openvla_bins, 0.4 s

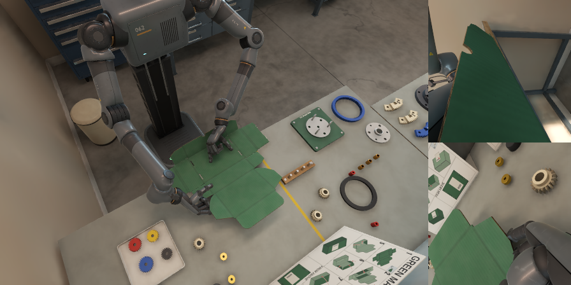R -6 224 966, 89 -31 35, 23 94 25, 59, tips 17 -4 124, 28 98 125, 6 44 75, -13 40 67. L 31 57 1122, 40 88 26, 80 -47 38, 69, tips 14 13 122, 29 -102 125, 6 -44 75, -13 -40 67. Base. Camera 1892, 2 -47 -88

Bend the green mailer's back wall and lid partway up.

123 107 121 107 135 115 153 128 128 128 128 127 128 128 128 128 128 128 128 128 128 128 128 128 128 180 130 127 129 128 126 127 128 128 128 128 128 128 128 128 128
